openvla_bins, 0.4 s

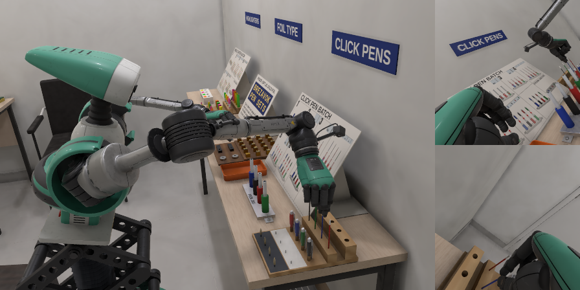R 259 160 901, 10 95 29, 16 28 -95, 0, tips 15 39 125, 17 53 126, 6 44 70, -9 40 62, -21 40 56. L 49 -32 1343, 57 81 -13, -57 51 65, 8, tips 15 -35 125, 21 -58 125, 4 -59 126, -12 -59 122, -28 -61 110. Base. Camera 1446, -8 -91 -40

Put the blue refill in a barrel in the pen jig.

126 104 118 128 128 128 0 128 128 128 128 128 128 128 128 128 128 128 128 128 128 128 128 128 128 128 128 128 22 128 128 128 128 128 128 128 128 128 128 128 128 128 128 128 128 128 128
